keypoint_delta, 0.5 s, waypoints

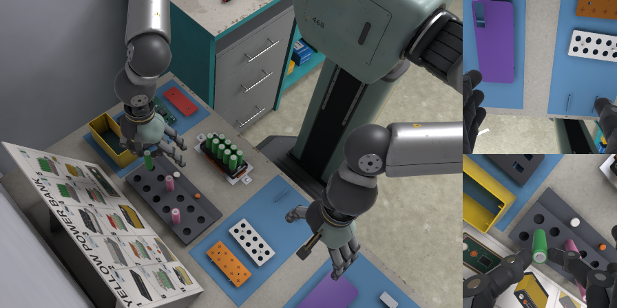R -145 853 515, -2 100 -1, 100 2 -3, 13, tips 0 -16 145, 23 82 143, 0 14 146, -23 83 143. L 221 812 293, 0 100 0, -69 0 72, 123, tips 0 71 145, 23 -69 147, 0 -69 147, -23 -69 147. Base. Camera 968, 5 85 52, 100 -6 0

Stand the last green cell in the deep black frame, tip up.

R610467562501499488476500489t500511496i500496502m500484493r500497502 L500500501503499496497499502t500500500m500500500
